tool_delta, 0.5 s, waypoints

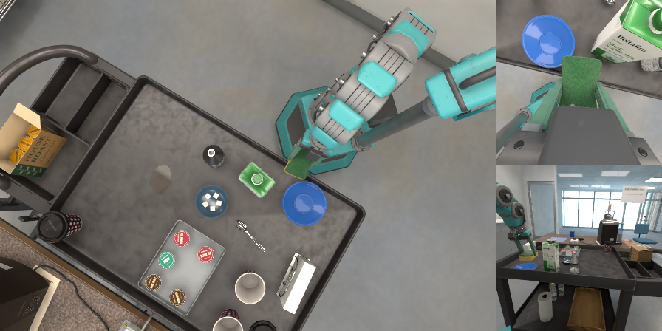R 159 893 112, -19 95 -25, -92 -8 39, 52. Camera 1773, 1 99 11, 100 -1 0

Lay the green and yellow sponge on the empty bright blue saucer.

R568431560501501500499
